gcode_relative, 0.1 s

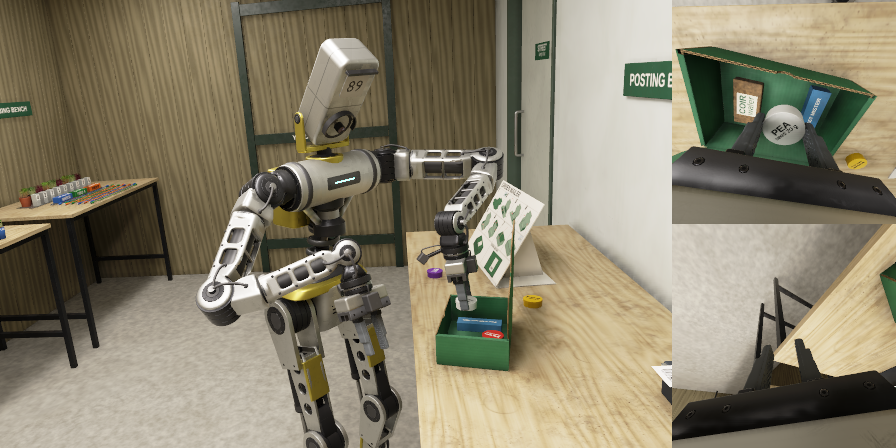R 401 -216 927, 37 -3 -93, 9 100 0, 30. L 394 127 912, 15 9 -99, -46 89 1, 53. Base. Camera 1137 -961 1476, -72 65 -25, 68 73 -8

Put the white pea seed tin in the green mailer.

T2 G91 G1 X0.4 Y0.8 Z-14.7 A0.0 B0.0 C0.0 S50.0
